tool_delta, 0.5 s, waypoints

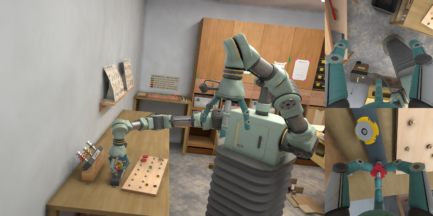R -180 641 1240, 0 100 0, 69 0 -72, 30, tips 0 -23 131, 20 11 131, -21 10 131. L 219 207 769, 0 100 0, -70 0 72, 142, tips 0 82 147, 71 -41 147, -71 -41 147. Base. Camera 711, 2 22 98, 99 -10 0

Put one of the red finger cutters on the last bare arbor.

R500500515500500500485t500513492i484489490m518489488 L500500500 B500500500
